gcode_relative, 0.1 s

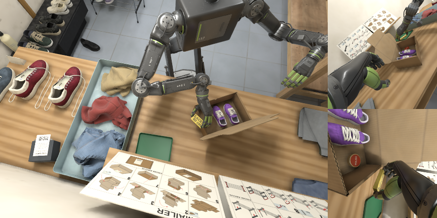R 463 -167 123, 33 -55 -77, 87 50 1, 68, tips 17 6 124, 20 92 125, 5 87 125, -12 84 122, -28 86 110. L 423 307 233, 20 -36 -91, -45 79 -41, 49, tips 15 -15 124, 21 -79 125, 4 -79 125, -12 -80 121, -27 -81 109. Base. Camera 685 -418 1078, -33 9 -94, 29 96 -1

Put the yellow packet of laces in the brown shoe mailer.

T1 G91 G1 X0.2 Y20.2 Z0.3 A0.1 B0.3 C-2.3 S52.9
T1 M100 (thumb) -1.7 0.0 0.1
T1 M100 (index) 0.9 0.1 -0.3
T2 G91 G1 X0.1 Y0.4 Z-0.1 A0.0 B0.0 C0.0 S49.4
